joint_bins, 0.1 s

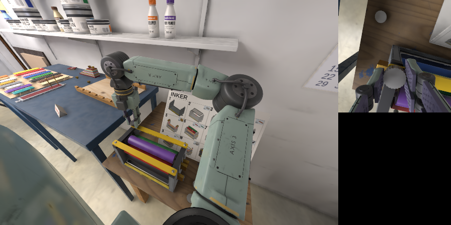R joints 0 114 -75 106 -62 96 90, 453 378 1001, 0 0 -100, 36 -93 0, 28. Torso joints 616. Base. Head 32 39. Camera 228 45 1356, 65 41 -64, 53 -85 0

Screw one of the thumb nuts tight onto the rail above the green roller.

128 128 128 128 128 128 128 94 128 128 128 128 128 128
